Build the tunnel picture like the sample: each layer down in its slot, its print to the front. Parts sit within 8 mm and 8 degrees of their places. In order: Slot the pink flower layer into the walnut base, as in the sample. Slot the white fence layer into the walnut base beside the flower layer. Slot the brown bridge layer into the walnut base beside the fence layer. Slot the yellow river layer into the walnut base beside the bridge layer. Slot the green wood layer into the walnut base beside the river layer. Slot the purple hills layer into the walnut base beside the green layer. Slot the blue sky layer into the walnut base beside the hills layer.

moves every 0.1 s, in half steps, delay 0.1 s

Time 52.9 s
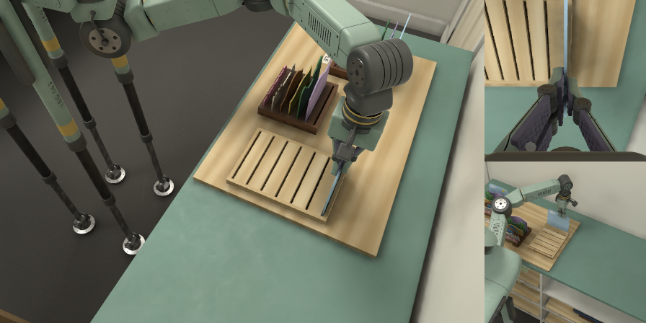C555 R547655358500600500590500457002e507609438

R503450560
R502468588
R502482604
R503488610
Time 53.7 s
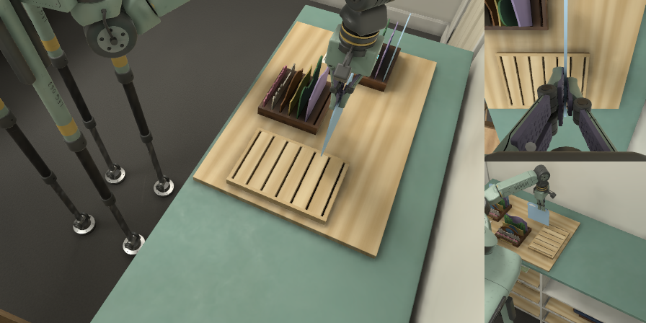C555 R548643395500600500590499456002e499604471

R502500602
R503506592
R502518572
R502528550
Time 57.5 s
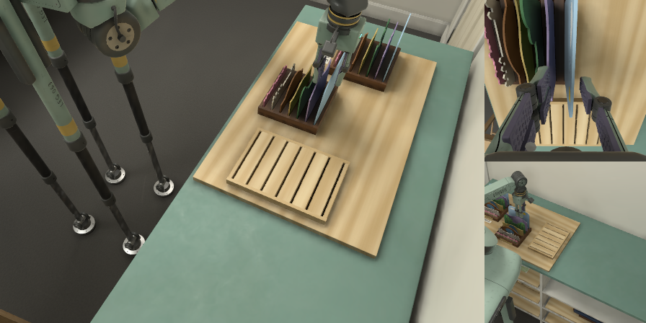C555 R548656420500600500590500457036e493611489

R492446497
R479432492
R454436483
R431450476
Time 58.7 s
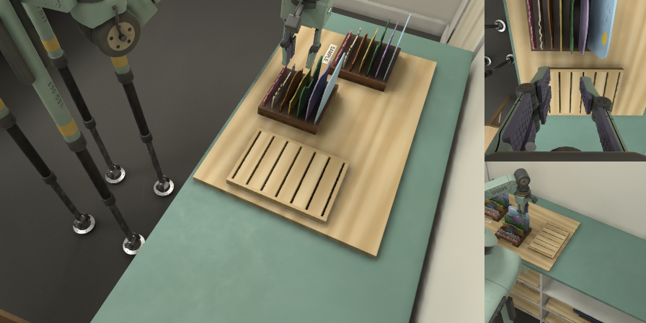C555 R528637413500600500590500457036e487600490

hold
hold
hold
hold
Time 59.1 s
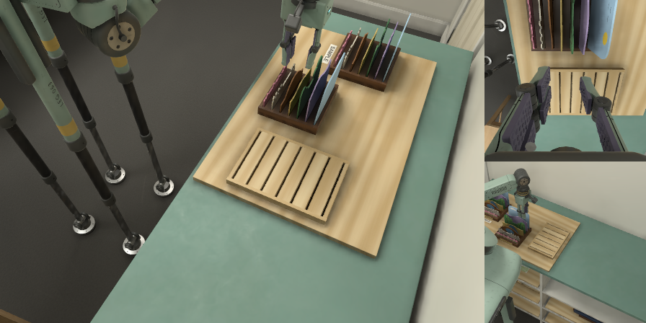C555 R528637413500600500590500457036e487600490

hold
hold
hold
hold
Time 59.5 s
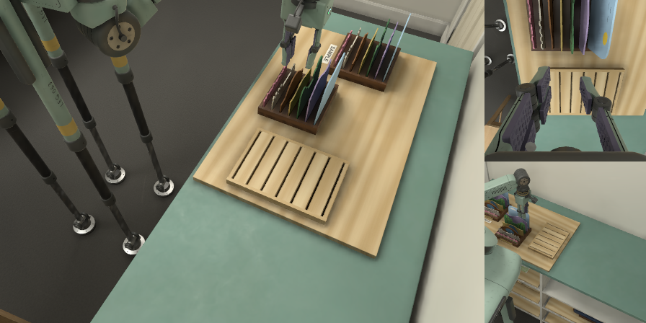C555 R528637413500600500590500457036e487600490

done
